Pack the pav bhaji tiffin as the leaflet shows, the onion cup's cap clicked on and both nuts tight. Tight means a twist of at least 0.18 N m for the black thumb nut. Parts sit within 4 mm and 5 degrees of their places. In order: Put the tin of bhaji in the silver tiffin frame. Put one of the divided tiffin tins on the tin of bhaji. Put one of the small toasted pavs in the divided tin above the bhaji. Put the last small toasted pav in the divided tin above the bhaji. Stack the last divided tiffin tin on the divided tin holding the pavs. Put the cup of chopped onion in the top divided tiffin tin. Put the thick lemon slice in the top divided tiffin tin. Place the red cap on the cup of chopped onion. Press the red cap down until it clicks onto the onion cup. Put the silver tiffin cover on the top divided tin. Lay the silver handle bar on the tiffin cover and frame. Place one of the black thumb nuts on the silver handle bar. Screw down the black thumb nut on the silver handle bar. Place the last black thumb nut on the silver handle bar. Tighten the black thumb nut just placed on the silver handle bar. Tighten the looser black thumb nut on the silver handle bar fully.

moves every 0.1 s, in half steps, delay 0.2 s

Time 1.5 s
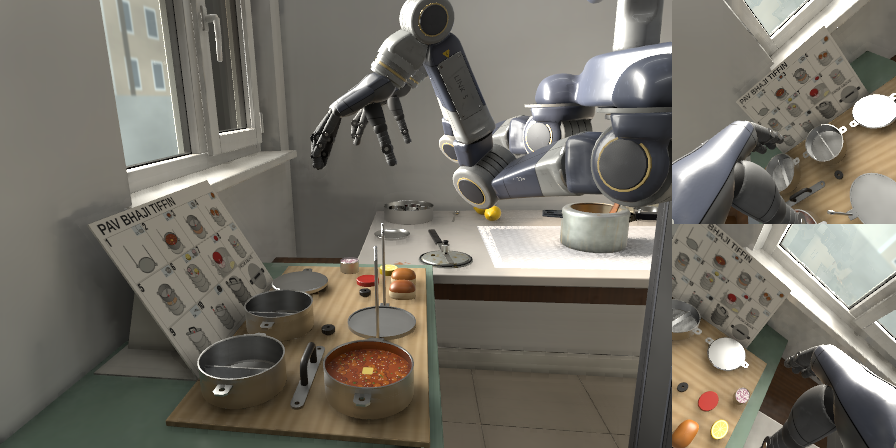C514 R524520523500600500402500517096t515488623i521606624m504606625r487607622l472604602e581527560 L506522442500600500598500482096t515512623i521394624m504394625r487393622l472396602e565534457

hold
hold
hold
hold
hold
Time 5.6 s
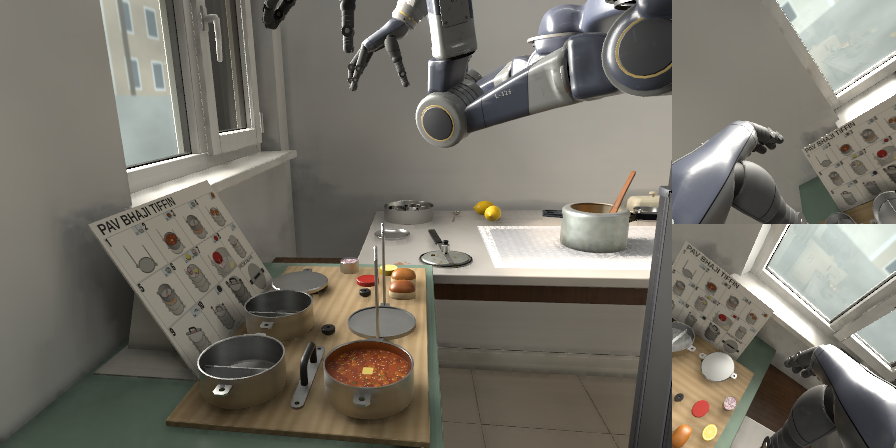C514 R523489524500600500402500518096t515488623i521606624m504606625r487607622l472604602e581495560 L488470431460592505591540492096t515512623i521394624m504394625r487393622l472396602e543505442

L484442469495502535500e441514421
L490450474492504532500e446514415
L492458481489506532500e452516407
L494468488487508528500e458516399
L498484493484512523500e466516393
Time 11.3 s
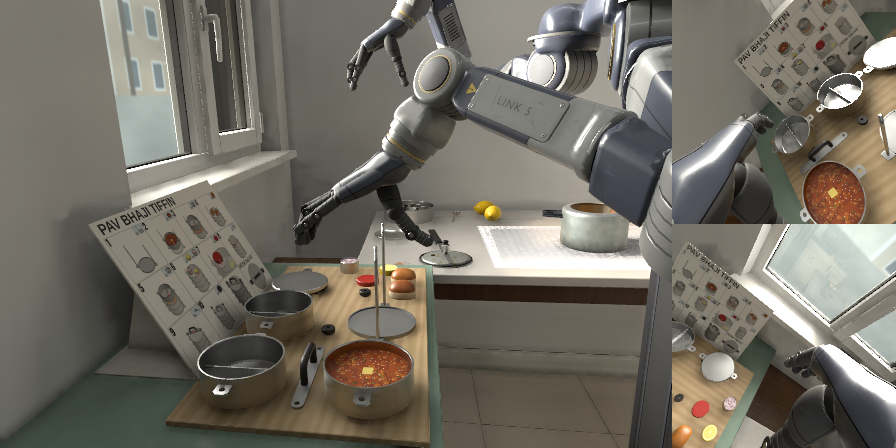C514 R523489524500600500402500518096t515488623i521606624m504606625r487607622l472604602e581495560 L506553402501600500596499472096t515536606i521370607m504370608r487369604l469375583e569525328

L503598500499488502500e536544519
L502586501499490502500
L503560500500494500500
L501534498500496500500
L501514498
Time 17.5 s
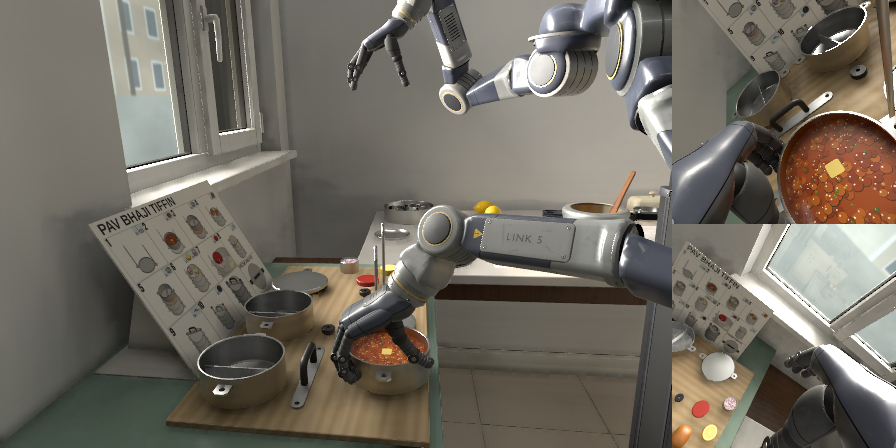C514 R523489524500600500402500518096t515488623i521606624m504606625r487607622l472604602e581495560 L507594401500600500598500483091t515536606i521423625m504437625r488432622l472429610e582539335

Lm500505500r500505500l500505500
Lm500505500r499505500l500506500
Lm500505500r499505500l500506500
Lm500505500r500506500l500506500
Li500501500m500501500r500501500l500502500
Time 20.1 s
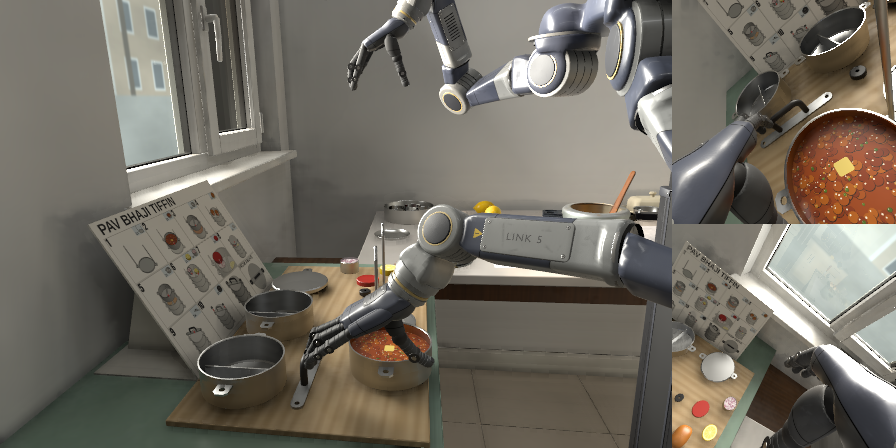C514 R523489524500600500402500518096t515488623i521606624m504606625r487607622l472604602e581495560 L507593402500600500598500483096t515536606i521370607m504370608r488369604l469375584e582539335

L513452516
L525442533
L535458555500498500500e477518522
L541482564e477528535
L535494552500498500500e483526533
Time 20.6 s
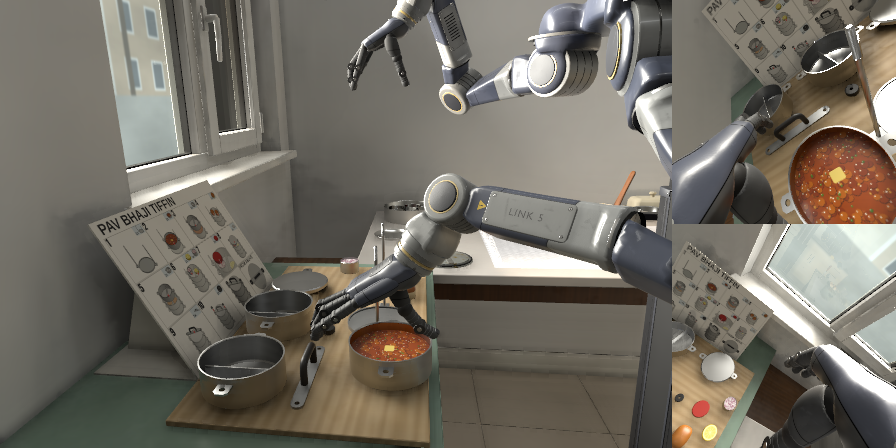C514 R523489524500600500402500518096t515488623i521606624m504606625r487607622l472604602e581495560 L511583409500600500599500483096t515536606i521370607m504370608r488369604l469375584e579541337

L525498533
L513500516
hold
hold
hold
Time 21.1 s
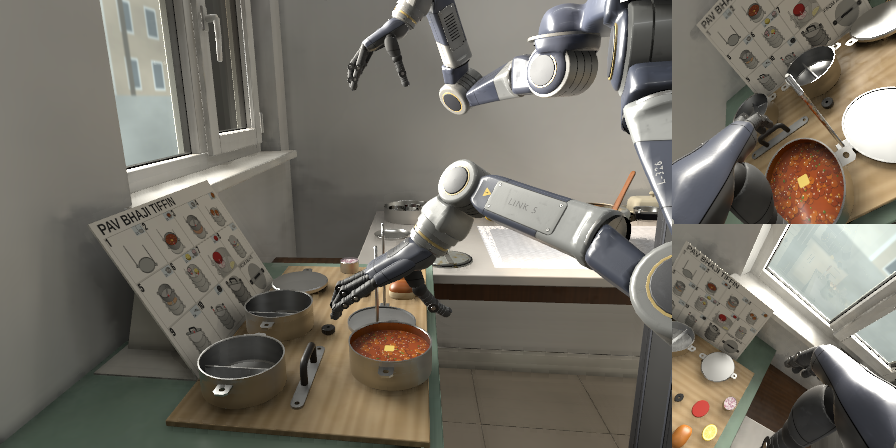C514 R523489524500600500402500518096t515488623i521606624m504606625r487607622l472604602e581495560 L516582417500600500599500484096t515536606i521370607m504370608r488369604l469375584e577545342

L501512498
L501528498
L501540498
L501542498
L501538498
L501528498
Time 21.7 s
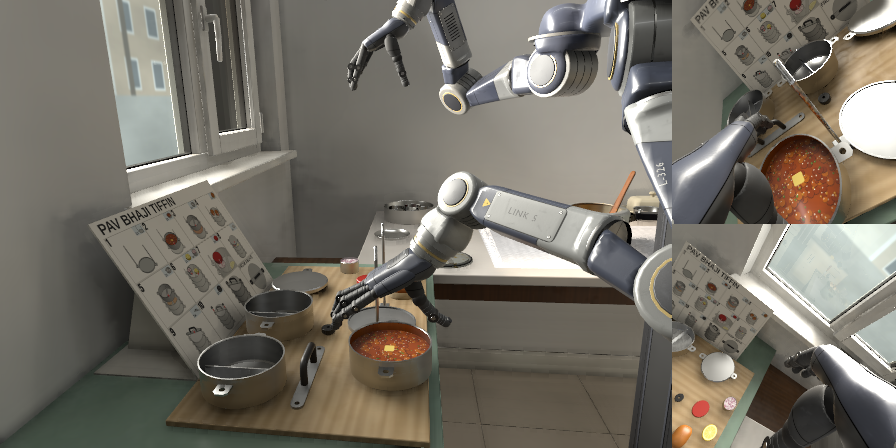C514 R523489524500600500402500518096t515488623i521606624m504606625r487607622l472604602e581495560 L516589417500600500599500484096t515536606i521370607m504370608r488369604l469375584e578545342

L503516500
hold
hold
hold
Lt500493506i500508507m500508507r500509508l502507508
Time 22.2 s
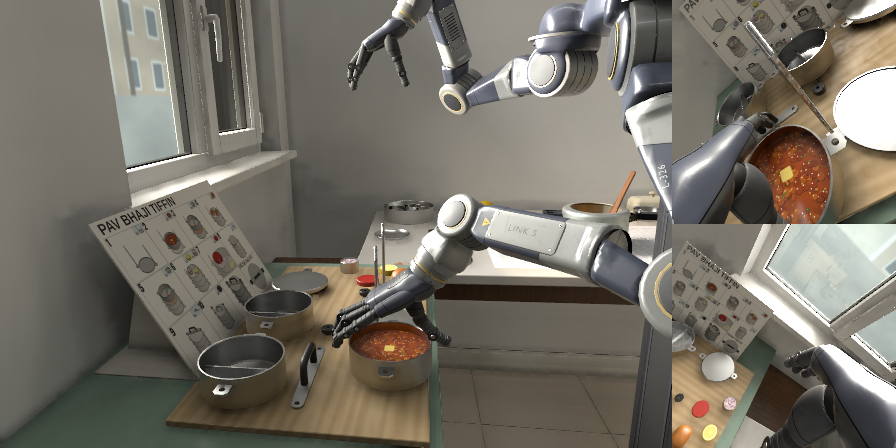C514 R523489524500600500402500518096t515488623i521606624m504606625r487607622l472604602e581495560 L516594417500600500599500484096t515536606i521370607m504370608r488369604l469375584e579545342

Lt500488510i500512510m500512510r500512510l503510511
Li500512510m500512510r500512510l502511511
Lt500495505i500513509m500512509r500512508l501511509
Lt500500499i500504501m500500499r500505503l500503503
Lt500499499i500505501
Lt500497500
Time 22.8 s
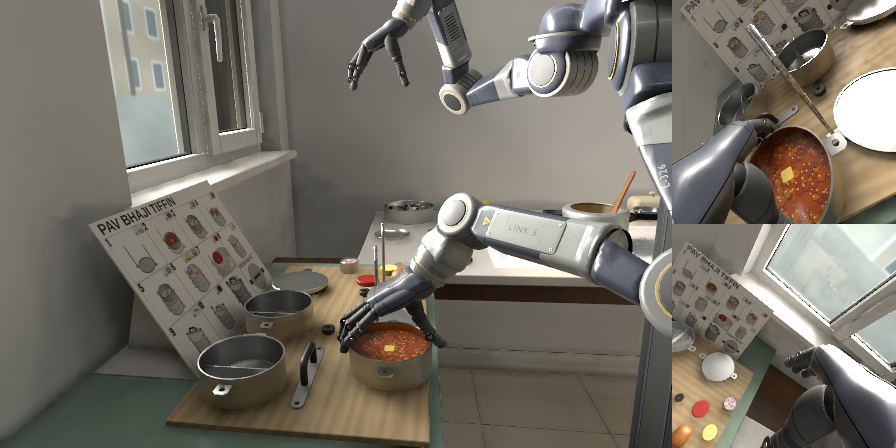C514 R523489524500600500402500518096t515488623i521606624m504606625r487607622l472604602e581495560 L516593417499600500599501484096t515529614i521380617m504382620r488385617l472390598e579545342

Lt500491505i500506503m500504502r500501500l500503502
Li500506504r500501500
hold
Lt498496502i500508504m500504502
Lt498497502i499509504m500505502r500502501
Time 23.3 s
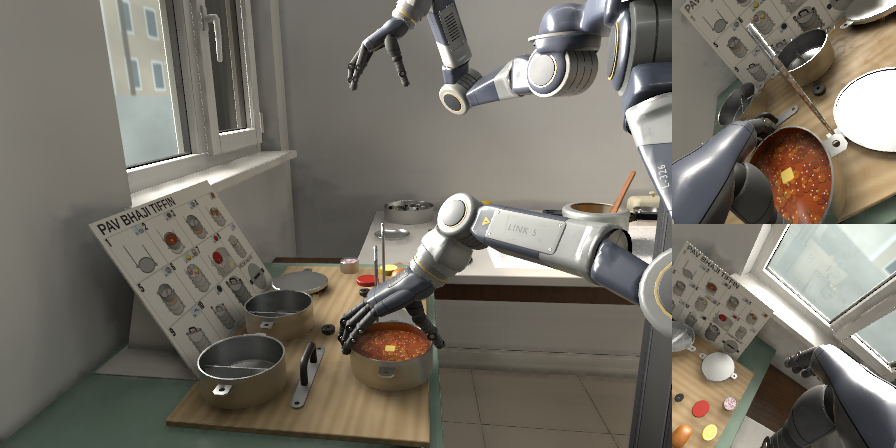C514 R523489524500600500402500518096t515488623i521606624m504606625r487607622l472604602e581495560 L516594417500600500599500484096t516526615i521380616m504381618r488385616l472391599e579545342

Lt498496502i499510505
hold
Lt498496502i499511505m501506502r501503501
hold
Lt497495502i500513505m501507502r501505502
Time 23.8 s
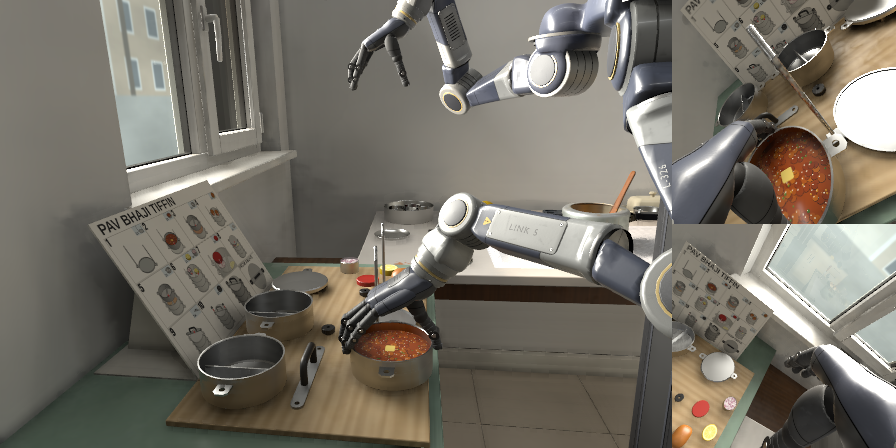C514 R523489524500600500402500518096t515488623i521606624m504606625r487607622l472604602e581495560 L516593417500600500599500484096t515524617i521380616m504382618r488385616l472391599e579545342

Lt497493502r501504502
Lt497492503i499513505m500507502
Lt497491503r501505502
Lt497491503i499514506m500508502r501506502
hold
Lt497489504i499515506m501509502r501507502
hold
Lt497487504i499517506
L501494498
L501480498t497485505m500510502
L500452500t497485505i498518506r501507503
L500422500
L503400500t497483506i498518507r501508503
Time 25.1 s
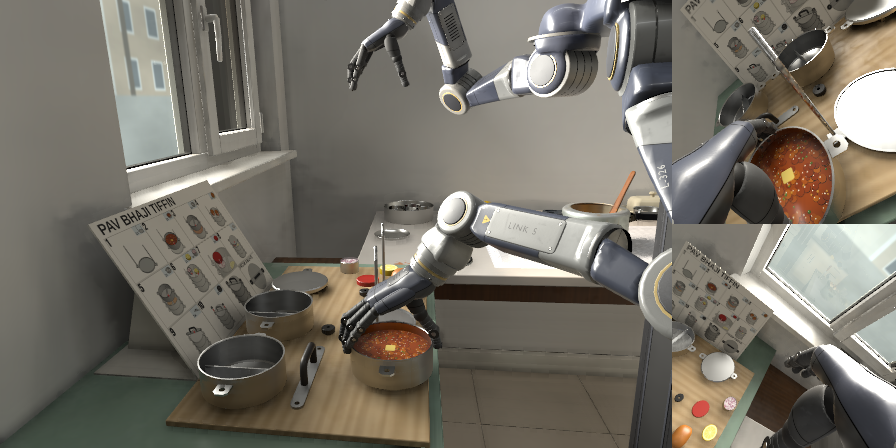C514 R523489524500600500402500518096t515488623i521606624m504606625r487607622l472604602e581495560 L516592417500600500599500484096t515523617i521381616m504382618r488386617l472391599e579545342

L504392498
L503394500e455496515
L503396500e439490518
L502396501t497483506i499517506r502508503e425484519
L502396504e411472523
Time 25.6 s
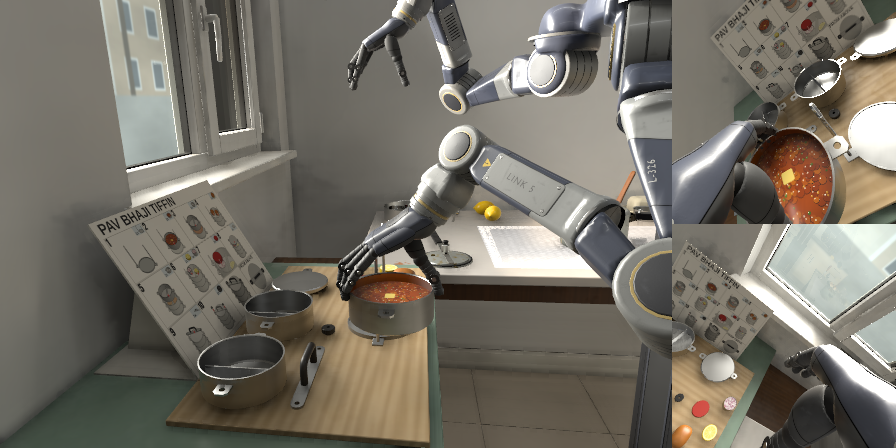C514 R523489524500600500402500518096t515488623i521606624m504606625r487607622l472604602e581495560 L516568417500600500599500484096t515525617i521382617m504383619r487387618l472391599e572545344

L503412525e401464536
L502442561m501509502r501509503e400466560
L502470589e406470581
L503486601e422476589
L503494603500502503500t497484505i498516505r502509503e438478592
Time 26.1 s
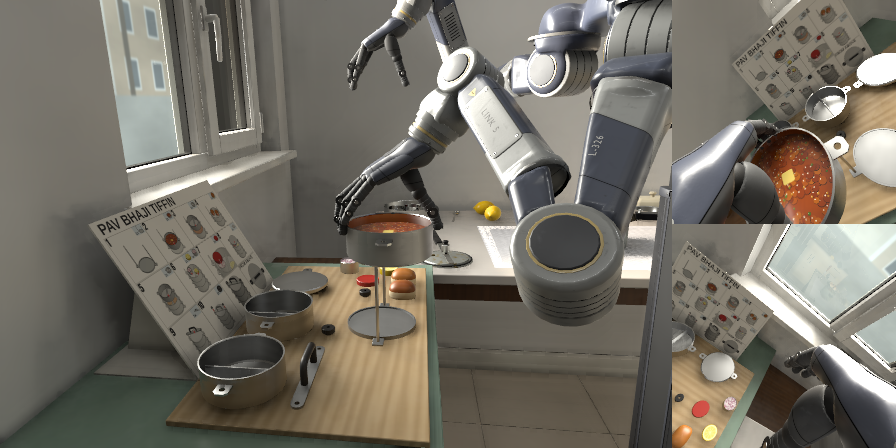C514 R523489523500600500402500518096t515488623i521606624m504606625r487607622l472604602e581495560 L516544425500600500599500484096t515525617i521383617m504384619r487387618l472391599e544536359

L503496603e451478592
L504502593e466482583
L504514578r502511503e481492564
L502530551e498506534
L504544521e512518502
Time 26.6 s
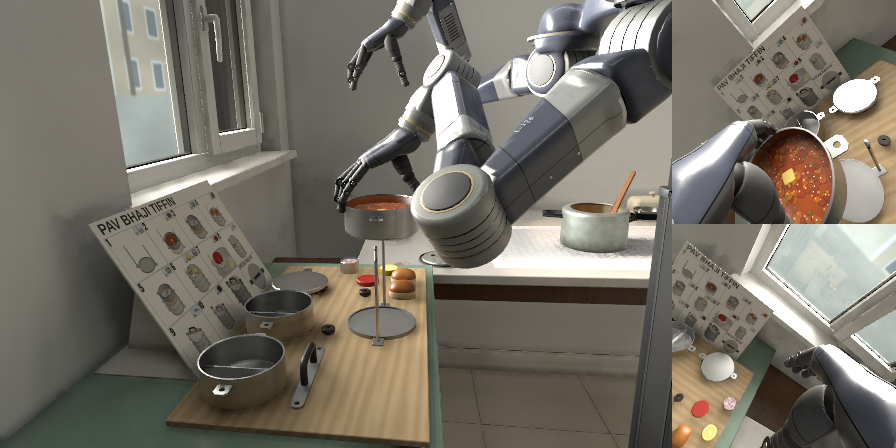C514 R523489524500600500402500518096t515488623i521606624m504606625r487607622l472604602e581495560 L517544453499600500599501483096t515524617i521383617m504383619r488387619l472391599e532531382

L503548500e518522484
L502540494e518520481
L503524497e512512489
Le504504495
Lt495486505
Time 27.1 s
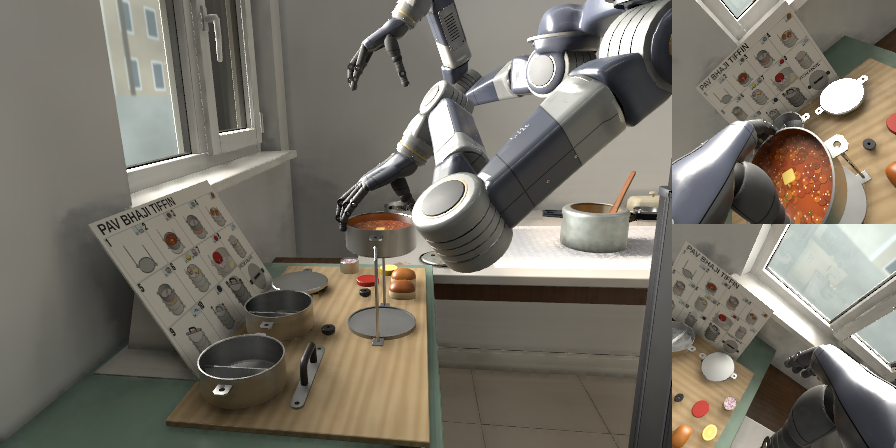C514 R523489524500600500402500518096t515488623i521606624m504606625r487607622l472604602e581495560 L517556457499600500599501483096t516524617i521383617m504383619r488388619l472391599e536536381

hold
hold
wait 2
L501496496
hold
hold
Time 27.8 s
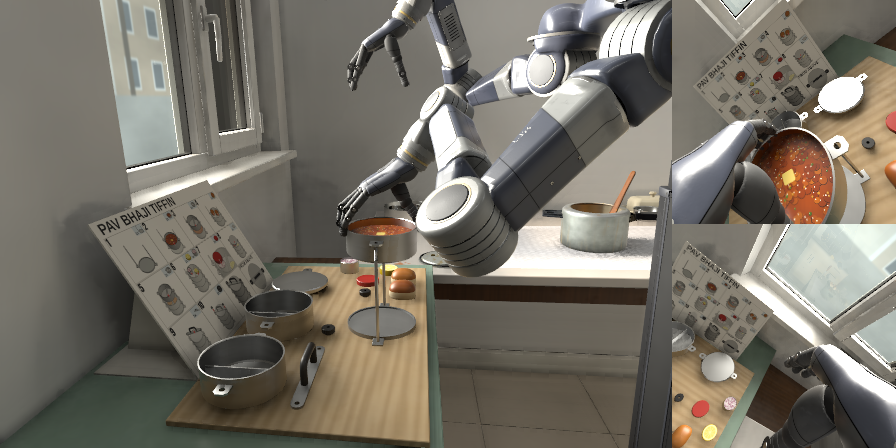C514 R523489524500600500402500518096t515488623i521606624m504606625r487607622l472604602e581495560 L517557457499600500599501483096t515525617i521384617m504384619r488388619l472391599e536536380

L503496497
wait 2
L500496497500498500500
L497498495499494502500
L498502496
L500506497
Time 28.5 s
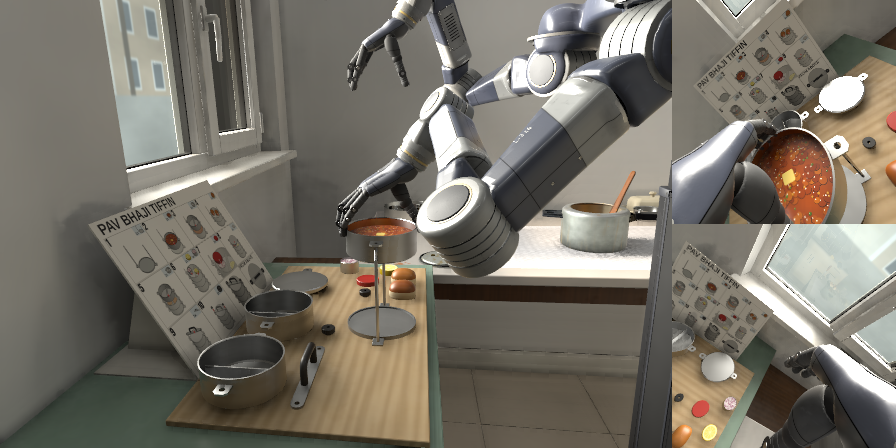C514 R523489524500600500402500518096t515488623i521606624m504606625r487607622l472604602e581495560 L516557457499600500599501484096t515525617i521384617m504384619r488388619l472391599e536536381

L501508498
L503506497
L503502497
Lt497486504i497515505m501509502r502511504
hold
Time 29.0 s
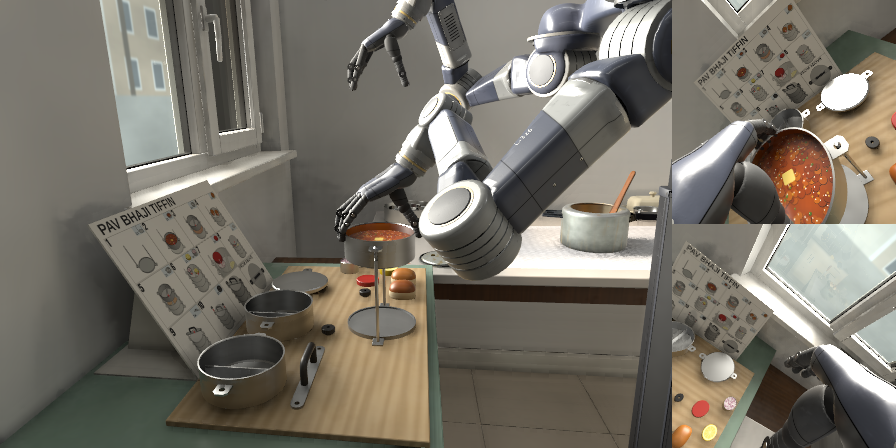C514 R523489524500600500402500518096t515488623i521606624m504606625r487607622l472604602e581495560 L516559457499600499599501486096t515525617i521384617m504384619r488388619l472391599e537537380

hold
L501510498t495487504i497516506m501510502r503509503
L501528498
L503544497e516514487
L503554497e517516485
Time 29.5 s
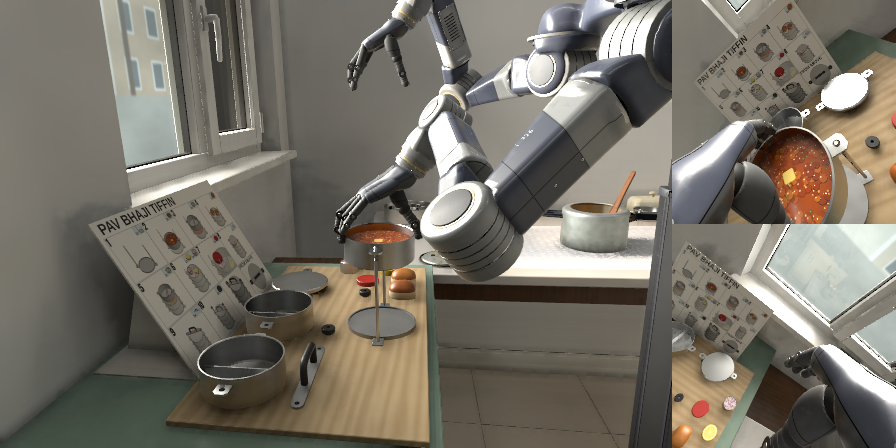C514 R523489524500600500402500518096t515488623i521606624m504606625r487607622l472604602e581495560 L516562457499600499599501486096t516524617i521383617m504383619r488387619l472391599e538538379

L501560498e521518486
L503560500e523520488
L504558498e522518489
L503558497e519516490
L501556498t494487504i498517506e516512493
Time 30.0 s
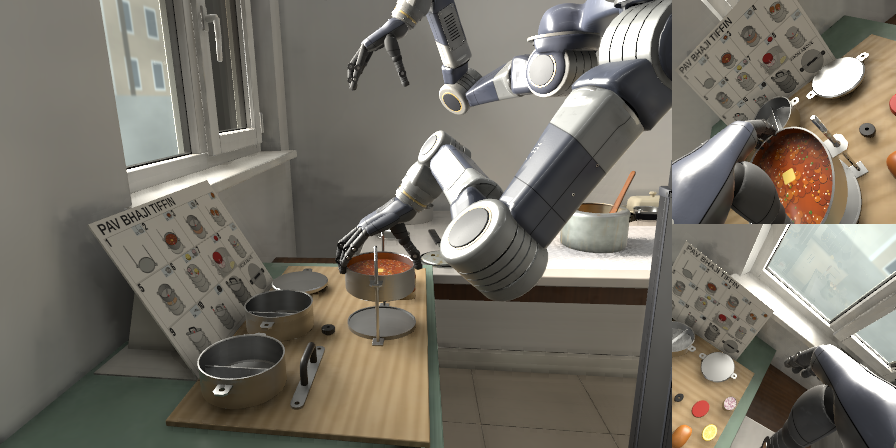C514 R523489524500600500402500518096t515488623i521606624m504606625r487607622l472604602e581495560 L516576457499600499599501486096t516524617i521382617m504383619r488387619l472391599e543542376

L501550498
L503534497
L503516497
L503504500
hold
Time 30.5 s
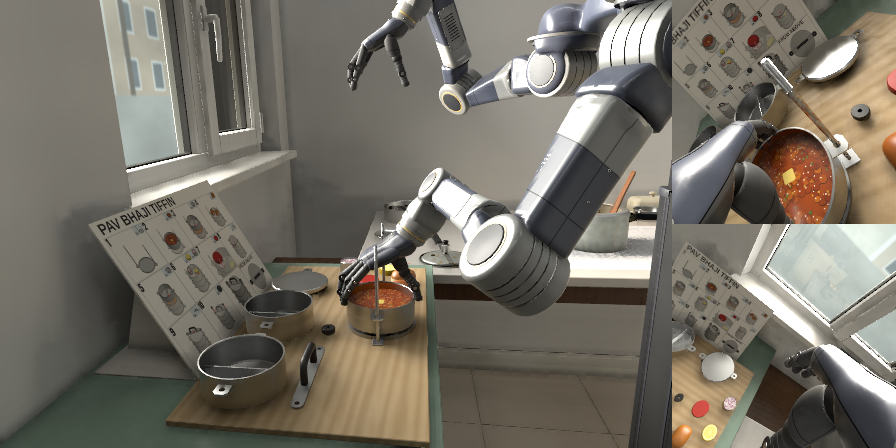C514 R523489524500600500402500518096t515488623i521606624m504606625r487607622l472604602e581495560 L516591457499600499599501486096t516524617i521383617m504383619r488387619l472391599e548546374

L501498498500500500500
hold
L503500497t500489505i498513505m501508502r502507502
Lt498497502i499504502m500503501r501503501
Lt498500500i500499500m500499500r500499500l500499499
Lt499500499i500497498m500497498r500497498l500498498
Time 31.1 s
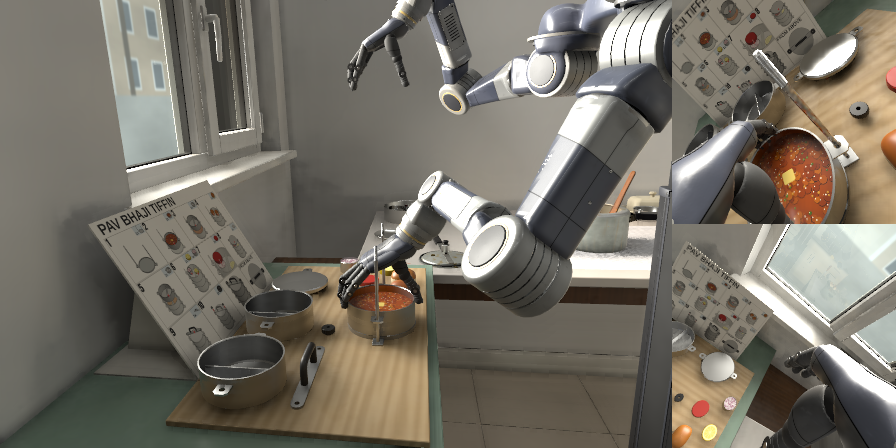C514 R523489524500600500402500518096t515488623i521606624m504606625r487607622l472604602e581495560 L516592457499600499599501486096t516527616i521382617m504383619r488387619l472391599e548546374

Lt504502498i500497497m500496497r500496498l500496497
L501500498t500504497i500497497m500496496r500497497l500495497
Lt498510490i500490490m500489490r501487489l498486486
Lt497509490i500491492m500491492
Lt499505494i500494495r500492493
Lr499495495l499497497
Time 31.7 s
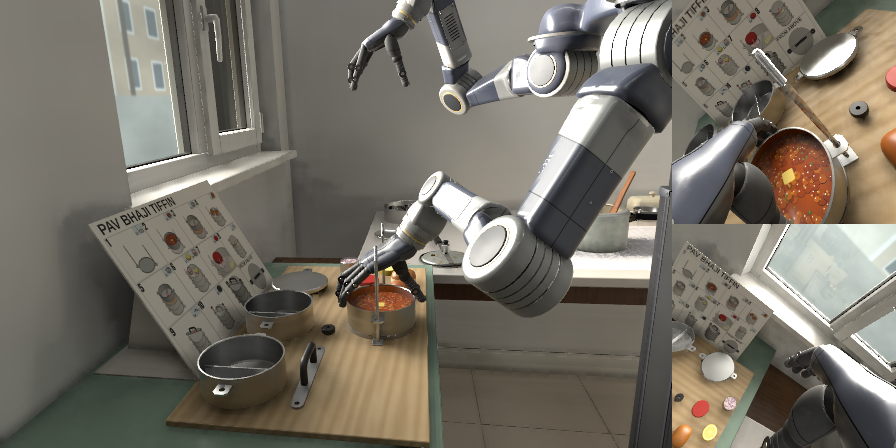C514 R523489524500600500402500518096t515488623i521606624m504606625r487607622l472604602e581495560 L516592457499600499599501486096t516532612i521376612m504376614r488380614l471384593e548547374

hold
Lm500499500
L501496498
L501482498
L500462497
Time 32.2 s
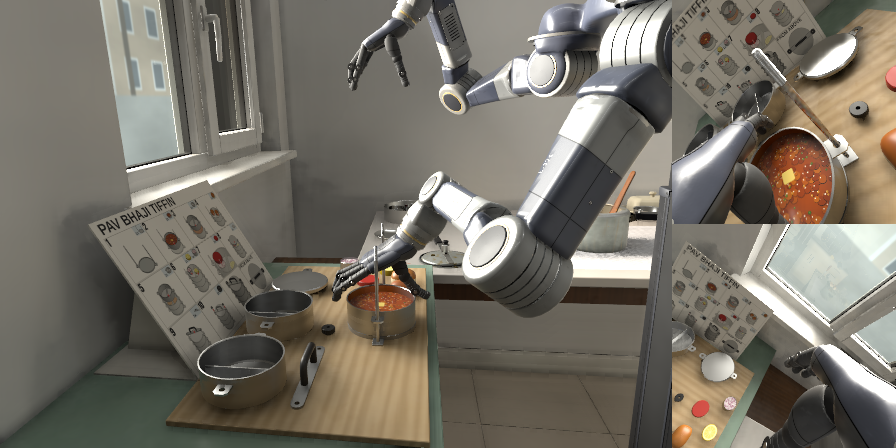C514 R523489524500600500402500518096t515488623i521606624m504606625r487607622l472604602e581495560 L516592457499600499599501486096t515537606i521370607m504370608r487369604l469375583e548547374

L498434496e476482504
L495410493e467472506
L487400484500502500500e466468501
L473402473500504500500e466466491
L453416459500504500500e473466473
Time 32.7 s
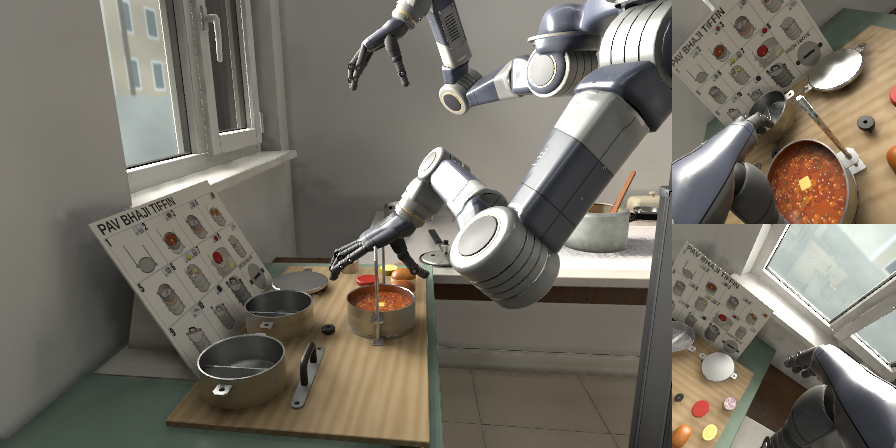C514 R523489524500600500402500518096t515488623i521606624m504606625r487607622l472604602e581495560 L515579456499600500599501486096t515537606i521370607m504369608r487369604l469375583e544543375

L439434448500506500500
L428456436500508500500
L420474430501508498500
L416488429501508498500e510480444
L418496430500508500500
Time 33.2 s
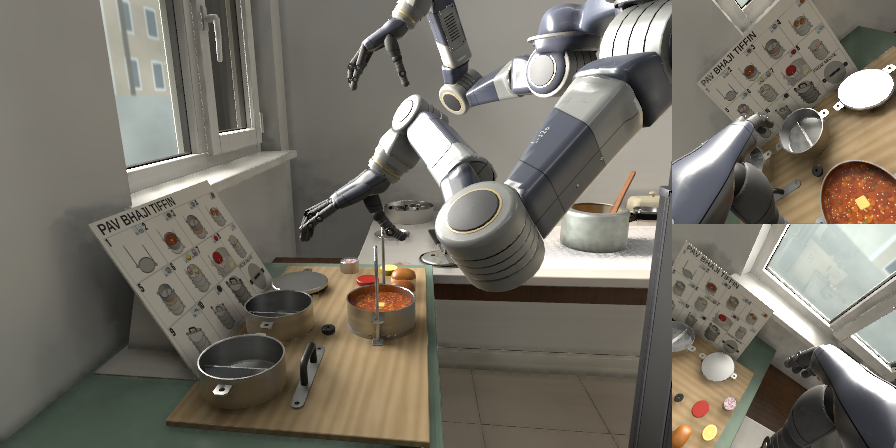C514 R523489524500600500402500518096t515488623i521606624m504606625r487607622l472604602e581495560 L499558443499600500598501480096t515537606i521370607m504369608r487369604l469375583e540534363

L418498430500508500500
L416500429500508500500
L416504429502508501500e507482469
L419512432502508501500e505482475
L428534436500506503500e506494487
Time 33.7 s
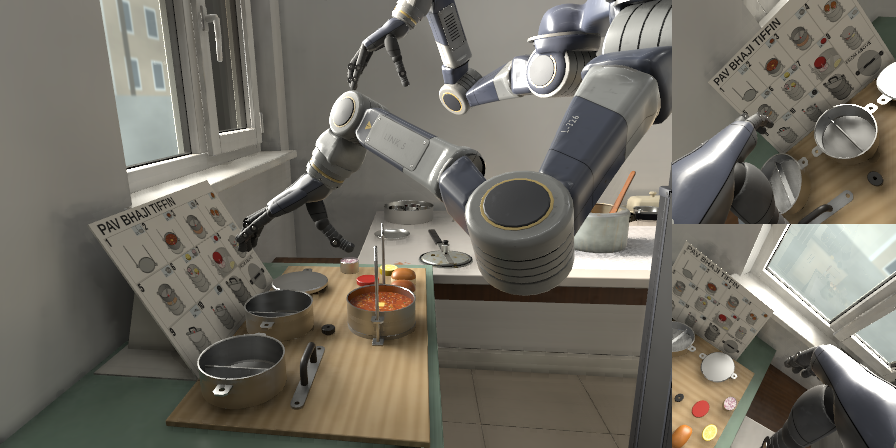C514 R523489524500600500402500518096t515488623i521606624m504606625r487607622l472604602e581495560 L476557424500600500596500472096t515537606i521370607m504369608r487369604l469375583e542529352

L438558447500506503500
L456582462
L476590478500502500500
L494574492
L501550498
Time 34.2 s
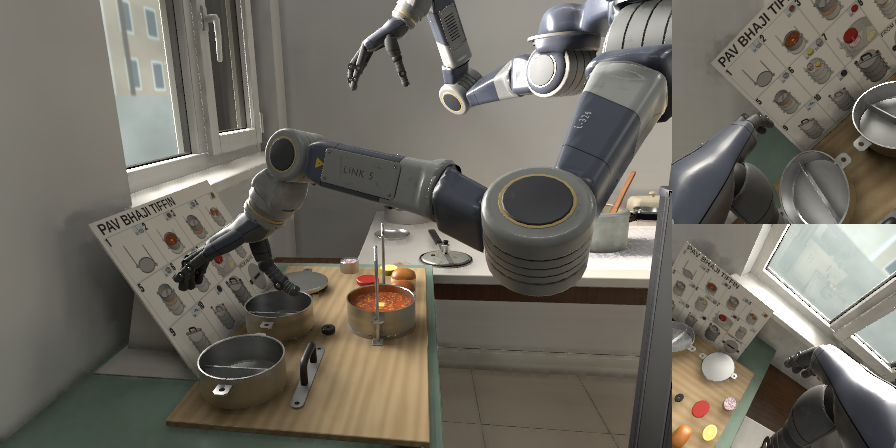C514 R523489524500600500402500518096t515488623i521606624m504606625r487607622l472604602e581495560 L459572410500600500594500467096t515537606i521370607m504369608r487369604l469375583e544532352

L503524500
hold
hold
hold
hold
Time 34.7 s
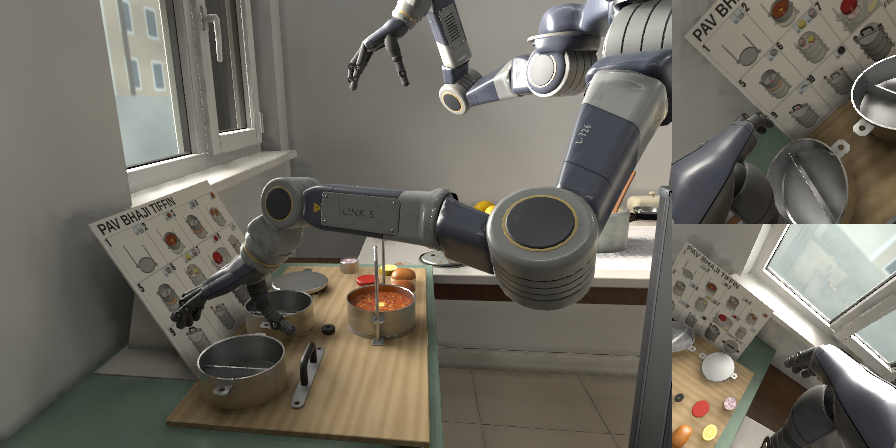C514 R523489524500600500402500518096t515488623i521606624m504606625r487607622l472604602e581495560 L458581410500600500594500466096t515537606i521370607m504369608r487369604l469375583e546534353

L503500503
hold
L502498501
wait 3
L503514500e497498500
L503530500
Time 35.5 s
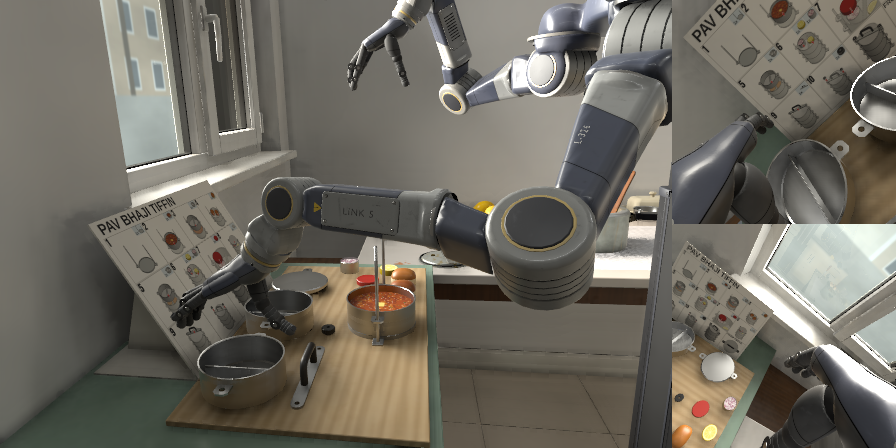C514 R523489524500600500402500518096t515488623i521606624m504606625r487607622l472604602e581495560 L458581410500600500594500467096t515537606i521370607m504369608r487369604l469375583e546534353

L501540498
L503544500
L503540500
L503530500
L503516500
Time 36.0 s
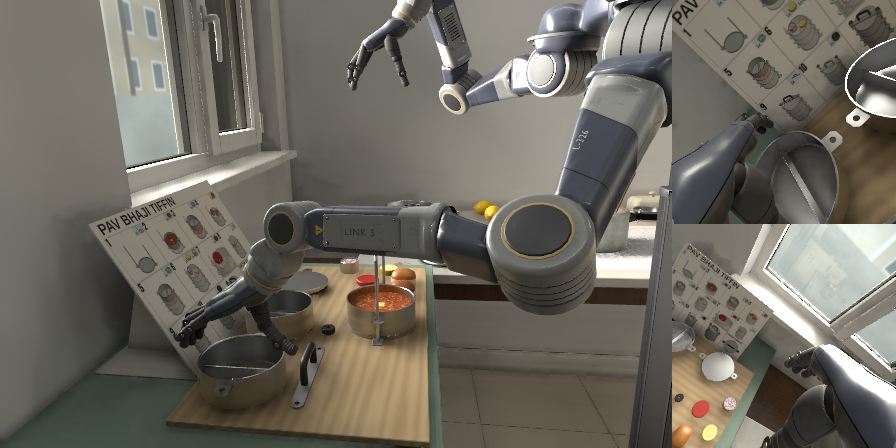C514 R523489524500600500402500518096t515488623i521606624m504606625r487607622l472604602e581495560 L458591410500600500594500466096t515537606i521370607m504369608r487369604l469375583e547537355

hold
hold
Lt500496504i500505504m500505504r500504504l501503504
Lt500495505i500505505m500506505r500505505l501504505
Li500505504m500506504r500505504l502504505
Lt500497503i500505504m500506504r500506504l502505505
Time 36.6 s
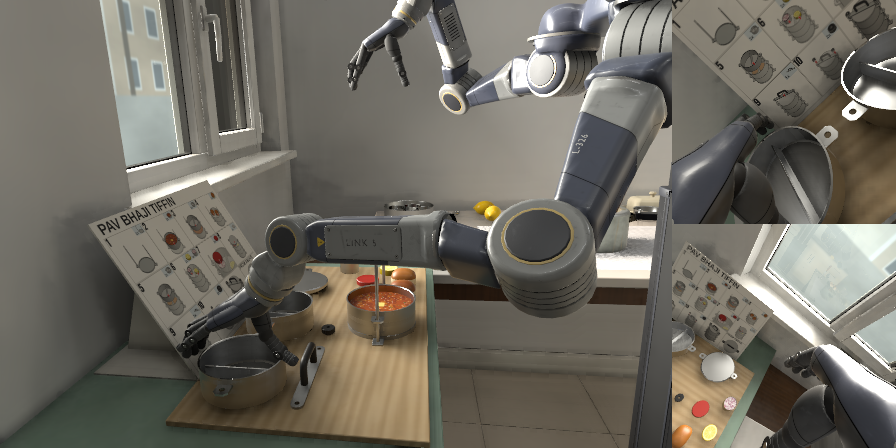C514 R523489524500600500402500518096t515488623i521606624m504606625r487607622l472604602e581495560 L458594410500600500594500466096t515534609i521374610m504373612r487372607l470377586e548538356

Lt500497502i500506504m500505504r500506504l501505505
Lt500496503i500505504m500504504l501504504
Lt500496502i500505503m500504503r500504503l500503503
Lt500501499i500499500m500505504r500504503l500504504
Lt500502498i500499499m500506504r500504503l500505504
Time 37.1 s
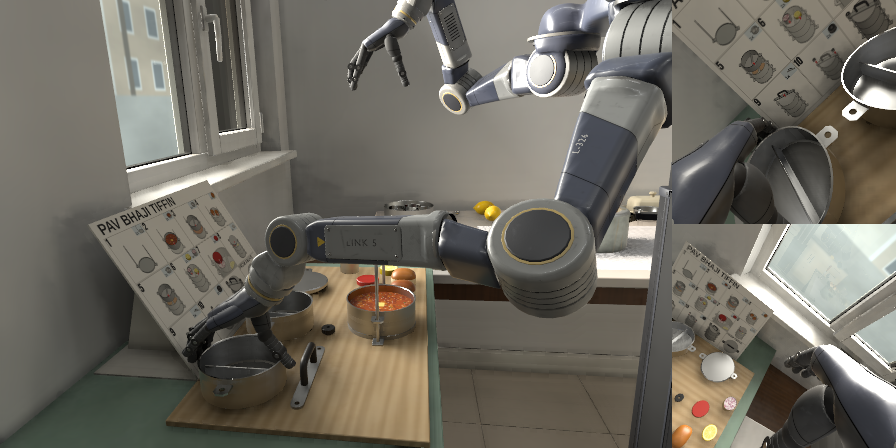C514 R523489524500600500402500518096t515488623i521606624m504606625r487607622l472604602e581495560 L458594410500600500594500467096t515530613i521379615m504380617r487379612l472383593e548538356

Lt500498501i500503501m500500499r500505504
Lt500491506i500506503m500500499
Lt500486508i500508504m500501499
Lt500489506i500505503
L501498498i499507503m500504501r500503501l500501501
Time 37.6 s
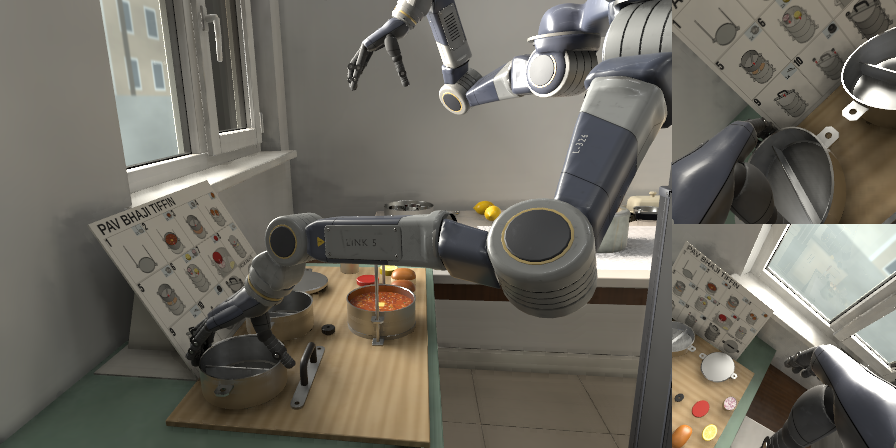C514 R523489524500600500402500518096t515488623i521606624m504606625r487607622l472604602e581495560 L459593410500600500594500467096t516528614i521381616m504382618r487386618l472389597e547538356

L501484498t499491504i499509504r500504501
L501466498t499490504i499512506m500508503r500505502l500502502
L500434500t498491503e487478487
L503410500e481468482
L503396500t496493503i500513505r501505502e478462482
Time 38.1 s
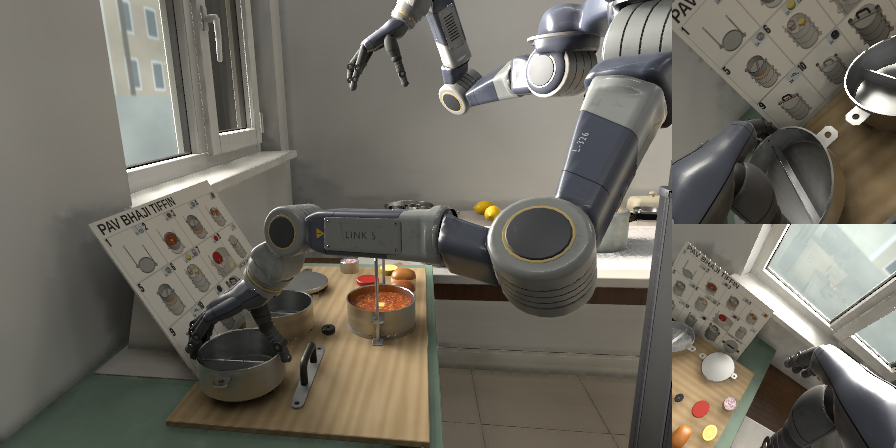C514 R523489524500600500402500518096t515488623i521606624m504606625r487607622l472604602e581495560 L458589410500600500594500467096t517524617i521380616m504382619r487386618l472390599e547537355

L504394501e476460485
L511396506e476460488
L520400514e476462491
L534406525e478466495
L549418538t496493502m501507502r501506502e482472500
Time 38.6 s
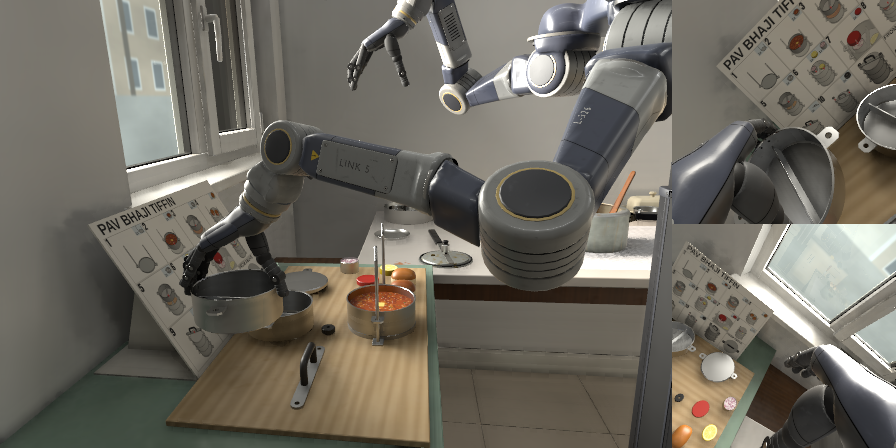C514 R523489524500600500402500518096t515488623i521606624m504606625r487607622l472604602e581495560 L460559411500600500594500467096t516524617i522381616m504382619r487386618l472391599e541526350

L563436549e484482507
L574456558e484490513
L580476563e486500520
L583490565t496495501i499512505e487504526
L585498567e485506531
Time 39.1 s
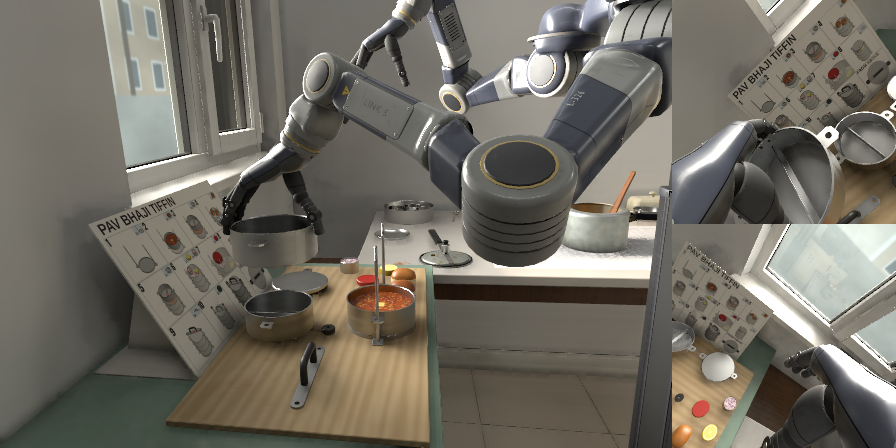C514 R523489524500600500402500518096t515488623i521606624m504606625r487607622l472604602e581495560 L477544425499600500594501467096t516523617i522381616m504382619r487386618l472391599e537522351

L583498565e481506536
L583498565e479504545
L583498565e477502551
L585500567t496496501r502507502e476502558
L582502564e477502566
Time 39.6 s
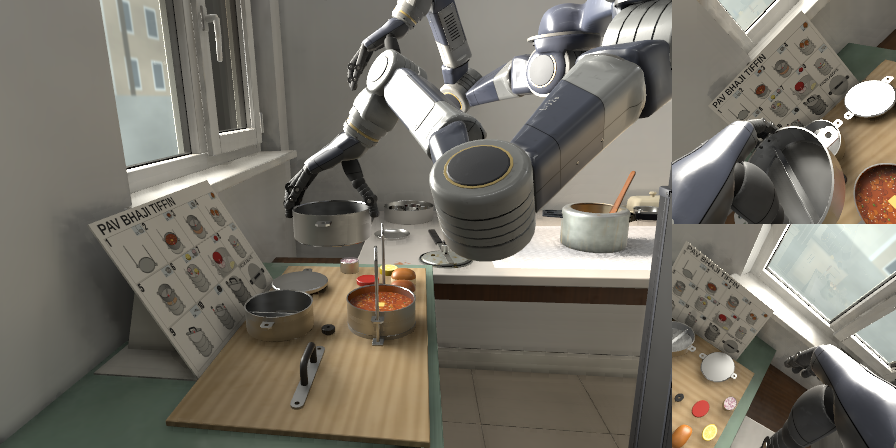C514 R523489524500600500402500518096t515488623i521606624m504606625r487607622l472604602e581495560 L500543443499600500594501467096t516523617i522380616m504382619r487386618l472391599e533523362

L573508557e484506561
L559522545e494510549
L535538523e506518521
L513550506e515524494
L503548497e517524485
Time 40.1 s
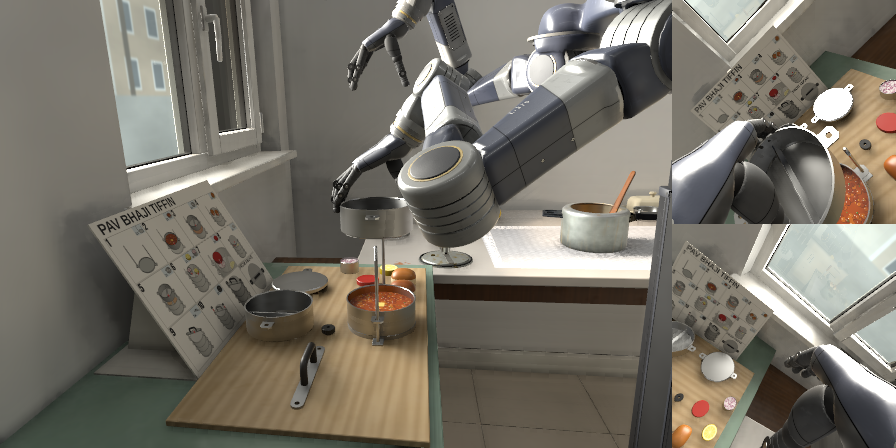C514 R523489524500600500402500518096t515488623i521606624m504606625r487607622l472604602e581495560 L516549457500600500594500467096t516523617i522381616m504382619r488386618l472391599e530526375

L500536497t497496501i498513506m500508502r501508503e513518487
L501520498e506508492
Li498515506
hold
Li499514505m501508502r502509503
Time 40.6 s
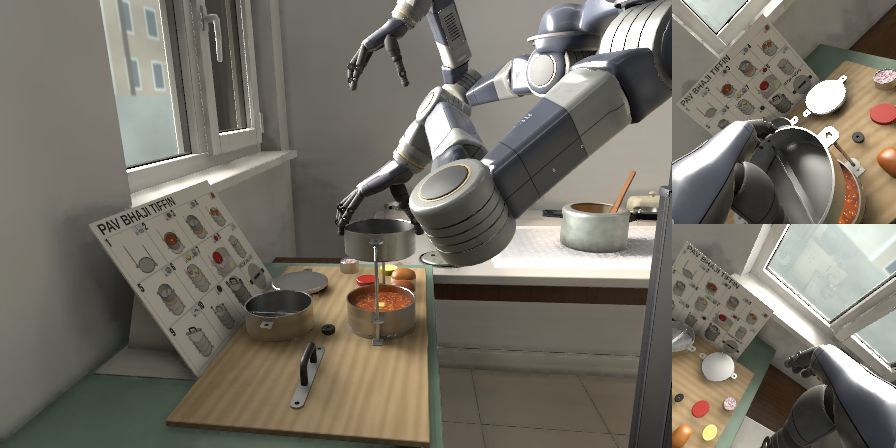C514 R523489524500600500402500518096t515488623i521606624m504606625r487607622l472604602e581495560 L517557457500600500594500467096t516523617i521380616m504382619r487386618l472391599e532530373

hold
hold
L501498496
hold
hold
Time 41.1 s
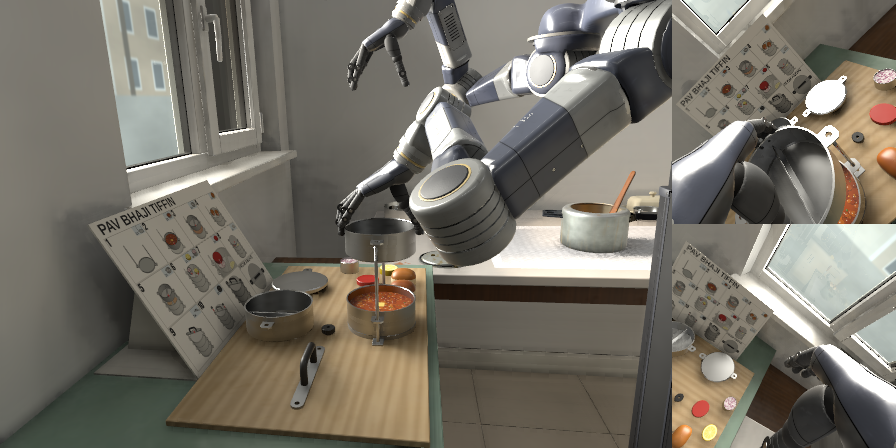C514 R523489524500600500402500518096t515488623i521606624m504606625r487607622l472604602e581495560 L516557457500600500594500467096t517523617i521381616m504382619r487387618l472391599e532530373

L501498498
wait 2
L501498498502500501500t494495501
L503498497505500504500
L503502497
L503506497
L501510498
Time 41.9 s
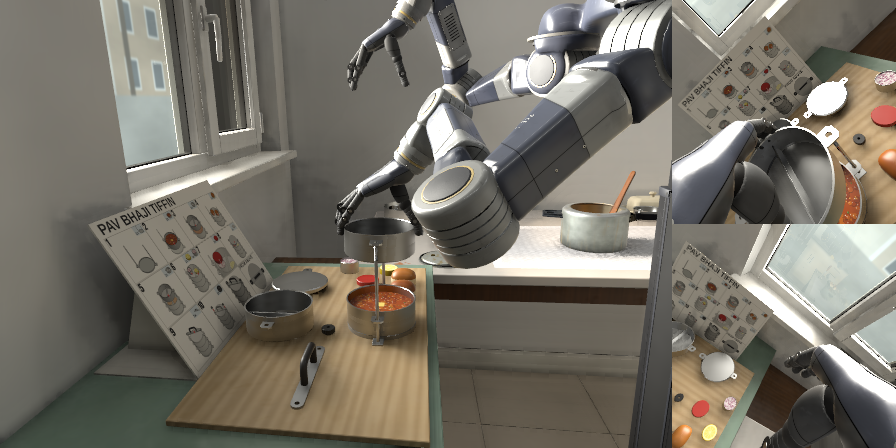C514 R523489524500600500402500518096t515488623i521606624m504606625r487607622l472604602e581495560 L516557457498600502594502466096t516523617i521381616m504382619r487386618l472391599e533530372

L501510498
L501508498
hold
hold
Li499514506r502508503
